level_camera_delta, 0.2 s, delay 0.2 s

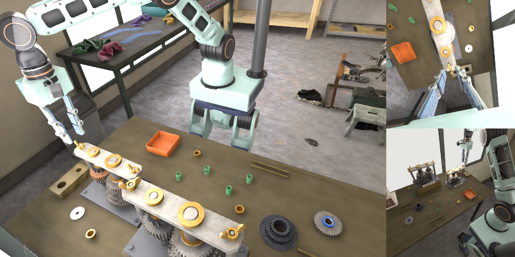R -375 410 503, 0 100 0, -49 0 -87, 30. Base. Camera 649, -5 64 77, 100 7 0

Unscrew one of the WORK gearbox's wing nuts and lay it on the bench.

R500505501499500500500 B500500500
